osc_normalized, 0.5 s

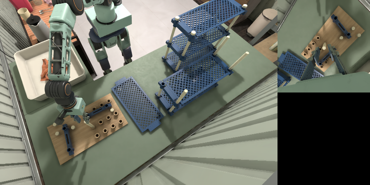R 589 -441 1002, 15 -10 -98, -57 -82 0, 35. Base. Camera 887 -286 1738, -34 23 -91, 53 84 1

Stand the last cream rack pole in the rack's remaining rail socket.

[-0.003, 0.001, -0.213, 0.001, 0.001, -0.013, 0.49, 0.000, 0.000, 0.000]
